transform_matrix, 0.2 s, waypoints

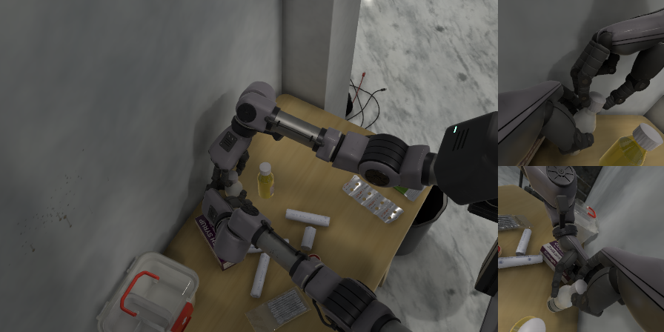R 711 -144 131, 1 0 -100, 33 94 0, 19, tips 15 30 123, 22 65 125, 5 65 125, -12 43 55, -28 40 50. L 713 -139 74, -4 -82 -57, -100 5 -1, 38, tips 16 -20 124, 23 -73 125, 5 -73 125, -12 -43 55, -28 -40 51. Base. Camera 231 619 1600, 26 -46 -85, -90 -44 -4
right matrix: -0.942 0.335 0.005 0.711 0.335 0.942 0.002 -0.144 -0.004 0.004 -1.000 0.131; gripper: 0.019; thumb: 0.015 0.030 0.123; index: 0.022 0.065 0.125; middle: 0.005 0.065 0.125; ring: -0.012 0.043 0.055; little: -0.028 0.040 0.050
left matrix: -0.037 -0.998 -0.041 0.713 -0.570 0.055 -0.820 -0.139 0.821 -0.007 -0.571 0.074; gripper: 0.038; thumb: 0.016 -0.020 0.124; index: 0.023 -0.073 0.125; middle: 0.005 -0.073 0.125; ring: -0.012 -0.043 0.055; little: -0.028 -0.040 0.051
base: 0.000 0.000 0.000

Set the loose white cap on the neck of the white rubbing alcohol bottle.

right matrix: -0.941 0.338 0.019 0.711 0.338 0.941 0.007 -0.144 -0.016 0.014 -1.000 0.125; gripper: 0.004; thumb: 0.017 0.049 0.117; index: 0.021 0.055 0.122; middle: 0.005 0.055 0.120; ring: -0.012 0.043 0.056; little: -0.027 0.040 0.051
left matrix: -0.033 -0.998 -0.045 0.711 -0.573 0.056 -0.818 -0.138 0.819 -0.001 -0.574 0.070; gripper: 0.023; thumb: 0.018 -0.054 0.113; index: 0.022 -0.055 0.121; middle: 0.005 -0.056 0.119; little: -0.027 -0.040 0.051
